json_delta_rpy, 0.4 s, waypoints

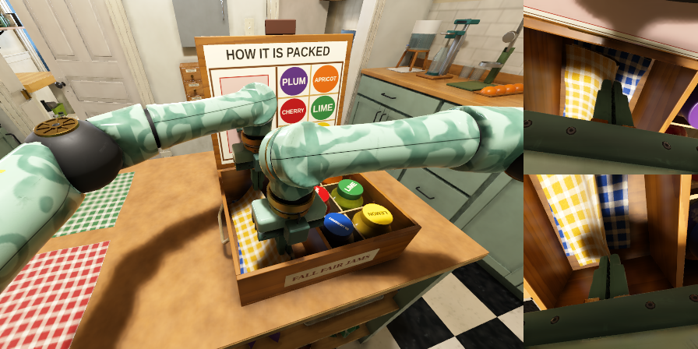R 416 -42 91, 1 0 -100, 27 -96 0, 2. L 599 12 90, 1 1 -100, 28 -96 -1, 2. Base. Head 0 38. Camera 200 0 436, 79 0 -62, 0 -100 0

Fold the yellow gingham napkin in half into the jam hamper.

{"right": {"position": {"x": 4.2, "y": -15.3, "z": -19.1}, "rotation": {"roll": -0.1, "pitch": 0.0, "yaw": -0.1}, "grip": 0.00}, "left": {"position": {"x": 4.6, "y": -15.0, "z": -19.4}, "rotation": {"roll": -0.1, "pitch": -0.1, "yaw": -0.1}, "grip": 0.00}, "base": {"forward": 0.0, "left": 0.2, "turn_left": 0.0}, "head": {"pan": 0.2, "tilt": -0.1}}
